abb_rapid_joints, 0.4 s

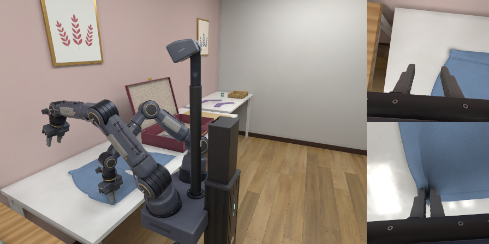R joints -51 64 6 84 -22 51 71, 334 199 795, 0 0 -100, 0 -100 0, 7. L joints -13 34 -12 61 -16 57 4, 670 241 1061, 50 0 -87, 0 -100 0, 44. Torso joints 444. Base. Camera -432 832 1501, 47 -83 -31, -87 -48 -2
T_ROB_R: MoveAbsJ [-50.9,63.9,5.6,84.0,-21.8,50.6,70.8], vmax, fine, tool0;
T_ROB_R: g_MoveTo 6.5;
T_ROB_L: MoveAbsJ [-12.5,34.1,-11.7,60.5,-15.6,56.9,4.2], vmax, fine, tool0;
T_ROB_L: g_MoveTo 43.6;
Set_torso [443.7];
Set_base [0.0,0.0,0.0];

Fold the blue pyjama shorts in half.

T_ROB_R: MoveAbsJ [-50.1,61.8,5.7,85.4,-21.7,50.8,70.0], vmax, fine, tool0;
T_ROB_R: g_MoveTo 7.6;
T_ROB_L: MoveAbsJ [-13.0,34.9,-12.1,62.3,-16.1,53.5,5.4], vmax, fine, tool0;
Set_base [0.0,0.1,0.0];
